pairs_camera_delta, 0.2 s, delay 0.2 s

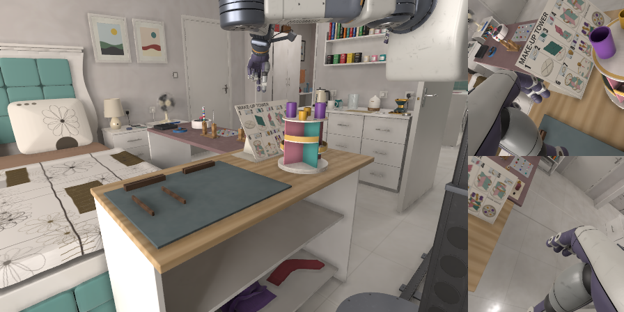R 725 -512 1147, 3 96 29, -51 -24 82, 96, tips 15 -12 123, 21 106 124, 4 106 125, -13 107 122, -28 104 102. L 109 -259 1002, 2 96 29, 2 29 -96, 73, tips 15 -3 125, 23 -90 126, 6 -91 126, -10 -40 66, -21 -39 60. Base. Camera 403, -3 -96 -29

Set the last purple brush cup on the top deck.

done
